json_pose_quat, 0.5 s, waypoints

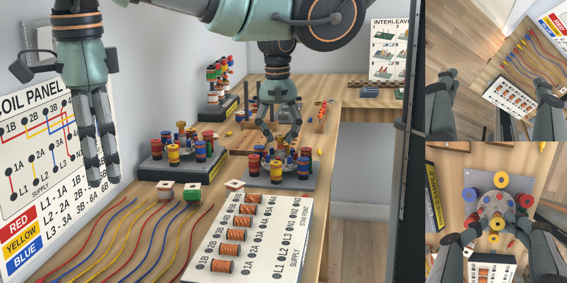R 124 -284 906, -1 1 -100, -90 44 2, 26, tips 0 -22 146, 12 21 146, -12 22 147. L 599 129 1081, 0 0 -100, 0 -100 0, 126, tips 0 75 145, 12 -74 147, -12 -74 147. Base. Camera 642 730 1288, -30 -90 -32, -94 34 -5
{"right": {"position": [0.124, -0.284, 0.906], "rotation": [0.003, 0.527, -0.850, -0.008], "gripper": 0.026, "thumb": [0.000, -0.022, 0.146], "index": [0.012, 0.021, 0.146], "middle": [-0.012, 0.022, 0.147]}, "left": {"position": [0.599, 0.129, 1.081], "rotation": [0.000, -1.000, -0.001, 0.001], "gripper": 0.126, "thumb": [0.000, 0.075, 0.145], "index": [0.012, -0.074, 0.147], "middle": [-0.012, -0.074, 0.147]}, "base": [0.000, 0.000, 0.000]}

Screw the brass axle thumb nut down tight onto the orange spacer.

{"right": {"position": [0.124, -0.283, 0.905], "rotation": [0.004, 0.683, -0.730, -0.008], "gripper": 0.027, "index": [0.012, 0.020, 0.146]}}
